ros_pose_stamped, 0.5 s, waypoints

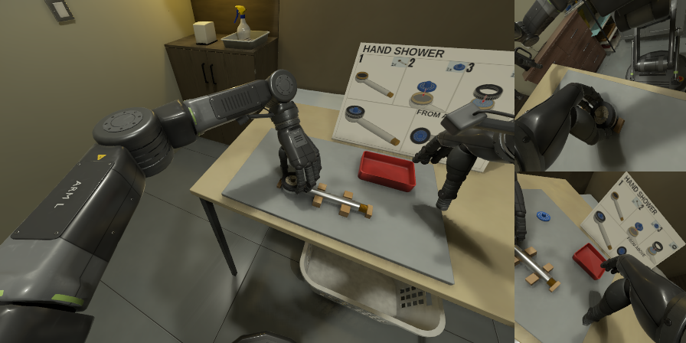R 490 -232 140, 0 0 -100, 100 0 0, 96, tips 15 -12 123, 21 106 124, 4 106 125, -13 107 122, -28 104 102. L 521 28 47, 0 1 -100, 73 68 0, 52, tips 13 -15 124, 22 -82 125, 4 -83 125, -12 -76 122, -28 -78 109. Base. Camera 172 20 430, 67 20 -71, 23 -97 -4
right_pose: {position: {x: 0.4904, y: -0.2317, z: 0.1399}, orientation: {x: -0.707, y: -0.707, z: 0.000, w: 0.001}}
right_gripper: {position: 0.0960}
right_thumb: {thumb_x: 0.0150, thumb_y: -0.0121, thumb_z: 0.1231}
right_index: {index_x: 0.0211, index_y: 0.1057, index_z: 0.1242}
right_middle: {middle_x: 0.0040, middle_y: 0.1063, middle_z: 0.1253}
right_ring: {ring_x: -0.0125, ring_y: 0.1067, ring_z: 0.1216}
right_little: {little_x: -0.0281, little_y: 0.1044, little_z: 0.1022}
left_pose: {position: {x: 0.5206, y: 0.0284, z: 0.0468}, orientation: {x: -0.397, y: -0.918, z: -0.002, w: 0.001}}
left_gripper: {position: 0.0521}
left_thumb: {thumb_x: 0.0131, thumb_y: -0.0153, thumb_z: 0.1242}
left_index: {index_x: 0.0224, index_y: -0.0820, index_z: 0.1252}
left_middle: {middle_x: 0.0045, middle_y: -0.0828, middle_z: 0.1249}
left_ring: {ring_x: -0.0124, ring_y: -0.0761, ring_z: 0.1216}
left_little: {little_x: -0.0276, little_y: -0.0782, little_z: 0.1093}
base: {forward: 0.0000, left: 0.0000, turn_left: 0.000}

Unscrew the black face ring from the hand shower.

right_pose: {position: {x: 0.4901, y: -0.2316, z: 0.1399}, orientation: {x: -0.707, y: -0.707, z: 0.001, w: 0.001}}
right_thumb: {thumb_x: 0.0149, thumb_y: -0.0120, thumb_z: 0.1231}
right_index: {index_x: 0.0211, index_y: 0.1056, index_z: 0.1243}
right_ring: {ring_x: -0.0126, ring_y: 0.1067, ring_z: 0.1216}
left_pose: {position: {x: 0.5202, y: 0.0280, z: 0.0473}, orientation: {x: 0.109, y: -0.994, z: -0.001, w: 0.002}}
left_gripper: {position: 0.0376}
left_thumb: {thumb_x: 0.0185, thumb_y: -0.0365, thumb_z: 0.1201}
left_index: {index_x: 0.0206, index_y: -0.0678, index_z: 0.1235}
left_middle: {middle_x: 0.0038, middle_y: -0.0732, middle_z: 0.1242}
left_ring: {ring_x: -0.0124, ring_y: -0.0756, ring_z: 0.1216}
left_little: {little_x: -0.0275, little_y: -0.0779, little_z: 0.1093}
base: {forward: 0.0000, left: -0.0001, turn_left: 0.000}
